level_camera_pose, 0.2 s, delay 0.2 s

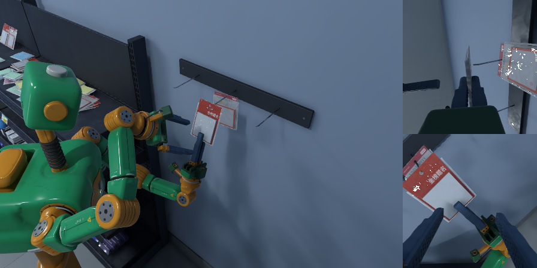R -40 550 669, 65 60 46, 13 51 -85, 80. L 3 600 733, 23 -93 28, 62 36 70, 5. Camera 1873, 0 63 78, 100 0 0
R490638417565560546513551415080 L501650433523407528562536570005

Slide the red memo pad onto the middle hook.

L502651434523407529562537570000
